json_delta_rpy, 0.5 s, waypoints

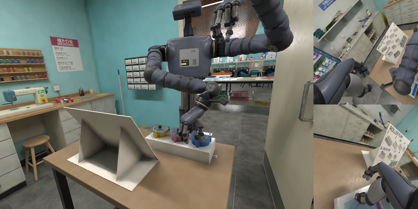R 565 -1 113, 2 1 -100, 45 -89 0, 48, tips 22 9 125, 23 72 125, 7 73 126, -10 40 66, -21 40 59. L 577 107 499, -1 0 -100, -65 76 0, 25, tips 15 -27 124, 24 -67 125, 6 -66 125, -10 -40 66, -21 -39 59. Base. Camera 1137 -22 415, -95 -20 -25, -19 98 -7

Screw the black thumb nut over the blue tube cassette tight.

{"right": {"position": {"x": -21.9, "y": 20.8, "z": -2.4}, "rotation": {"roll": -0.7, "pitch": 0.9, "yaw": 1.1}, "grip": 0.33, "thumb": {"thumb_x": -22.2, "thumb_y": 16.0, "thumb_z": -2.4}, "ring": {"ring_x": -0.1, "ring_y": 0.2, "ring_z": -0.4}, "little": {"little_x": 0.3, "little_y": 0.0, "little_z": 0.0}}, "left": {"position": {"x": -5.5, "y": -5.1, "z": 2.8}, "rotation": {"roll": 0.2, "pitch": -0.2, "yaw": 0.0}, "thumb": {"thumb_x": -0.1, "thumb_y": 0.4, "thumb_z": 0.5}, "index": {"index_x": 0.0, "index_y": -0.2, "index_z": 0.0}, "middle": {"middle_x": 0.0, "middle_y": -0.2, "middle_z": 0.1}, "ring": {"ring_x": 0.0, "ring_y": -0.1, "ring_z": -0.8}, "little": {"little_x": 0.0, "little_y": -0.2, "little_z": 0.0}}, "base": {"forward": -0.3, "left": 0.0, "turn_left": -0.2}}
